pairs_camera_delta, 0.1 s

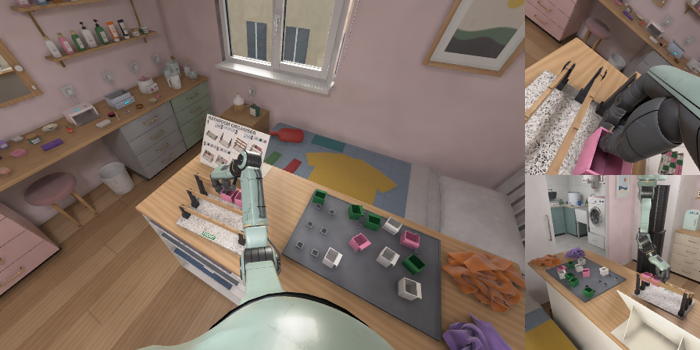R -175 68 926, -5 66 75, -88 -39 28, 0, tips 20 47 149, 31 65 150, 9 67 150, -13 52 68. Base. Camera 904, 0 -68 -73

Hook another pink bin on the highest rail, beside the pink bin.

position x=+0 y=+0 z=+0 grip=+2 thumb thumb_x=+0 thumb_y=-1 thumb_z=+0 index index_x=-1 index_y=+1 index_z=+0 middle middle_x=+0 middle_y=+2 middle_z=+0 ring ring_x=+0 ring_y=+0 ring_z=+0
